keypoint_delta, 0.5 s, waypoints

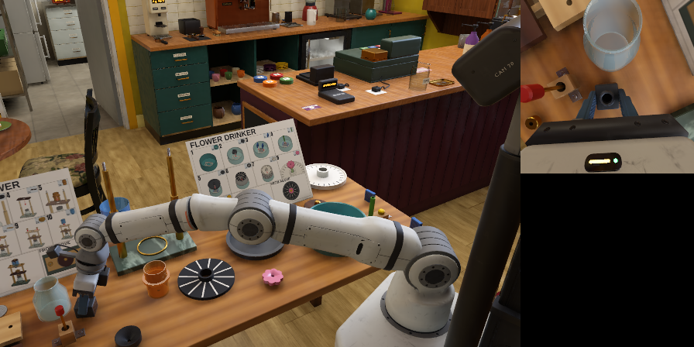R -456 785 771, -29 96 -3, -11 0 99, 40. Base. Camera 818, -1 48 88, 100 1 0

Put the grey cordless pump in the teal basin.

R504462501497500540505500461 B500500500
